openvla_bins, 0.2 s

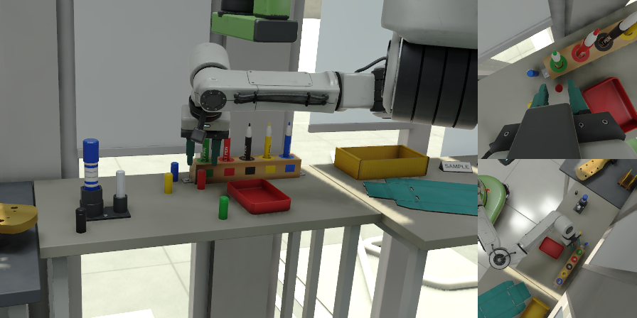R -77 -3 1170, -10 74 67, 99 3 12, 40. Camera 420, 7 -95 -30

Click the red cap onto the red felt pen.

128 141 132 128 128 128 109
